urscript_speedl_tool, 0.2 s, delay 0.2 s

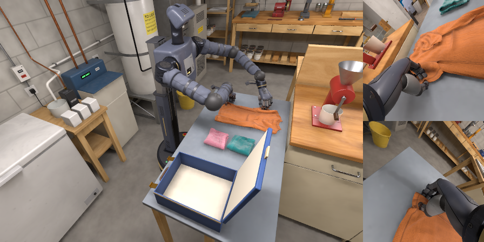R 274 840 1172, -2 100 -3, 45 4 89, 12, tips 16 37 122, 21 63 124, 4 64 125, -13 61 122, -27 63 110. L 510 840 1096, 2 100 -7, -21 7 98, 12, tips 16 -36 122, 21 -62 124, 4 -63 124, -13 -61 122, -28 -63 109. Base. Camera 854, -6 64 77, 100 9 0

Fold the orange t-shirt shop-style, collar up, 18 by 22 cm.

speedl(in_tool([0.000, -0.005, 0.000, 0.02, -0.01, 0.00]), a=5) # right
rq_move(237) # right
set_thumb([0.001, 0.005, 0.000]) # right
set_index([0.000, 0.000, 0.000]) # right
set_middle([0.000, -0.005, 0.000]) # right
set_ring([0.000, -0.005, 0.000]) # right
set_little([0.000, -0.006, 0.000]) # right
speedl(in_tool([0.002, -0.004, -0.001, 0.03, 0.01, 0.00]), a=5) # left
rq_move(232) # left
set_thumb([0.000, 0.000, 0.000]) # left
set_index([0.000, 0.000, 0.000]) # left
set_middle([0.000, 0.000, 0.000]) # left
set_ring([0.000, 0.000, 0.000]) # left
set_little([0.000, 0.000, 0.000]) # left
set_base([0.000, 0.000, 0.00])
